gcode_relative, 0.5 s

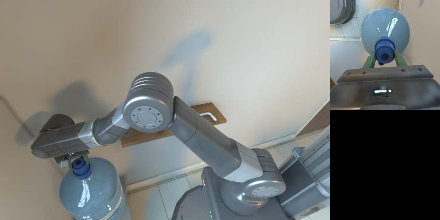R 704 -136 820, 0 0 -100, 92 38 0, 51. Base. Camera 402 235 1465, -8 -74 -67, -100 5 6

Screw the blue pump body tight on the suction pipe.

G91 G1 X0.1 Y-0.2 Z-0.4 A-0.1 B0.0 C-57.9 S41.3
